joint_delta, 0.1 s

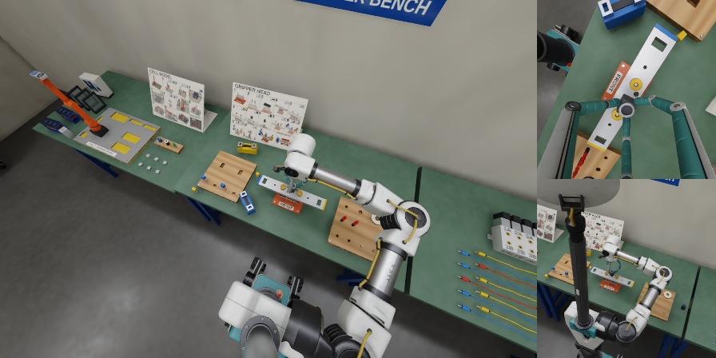R joints 102 14 -84 105 98 -96 90, 520 87 150, 0 0 -100, 100 1 0, 29, tips 0 -19 199, 19 12 199, -19 11 199. Torso joints 288. Base. Camera 114 23 974, 43 19 -88, 41 -91 0

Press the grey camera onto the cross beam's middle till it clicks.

R499503495516488506526485t500506498i488494496m512495496 B500500500
